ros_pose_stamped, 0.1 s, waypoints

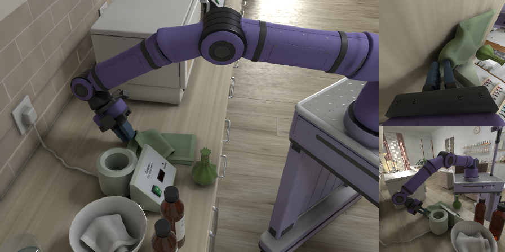R 809 -513 38, -28 55 -79, -66 49 57, 11. Camera 1108 229 772, -43 -61 -67, -81 58 0
pose: {position: {x: 0.8093, y: -0.5128, z: 0.0383}, orientation: {x: 0.388, y: -0.862, z: -0.327, w: 0.014}}
gripper: {position: 0.0111}

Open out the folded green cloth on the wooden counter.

pose: {position: {x: 0.8152, y: -0.5193, z: 0.0494}, orientation: {x: 0.388, y: -0.862, z: -0.325, w: 0.009}}
gripper: {position: 0.0296}
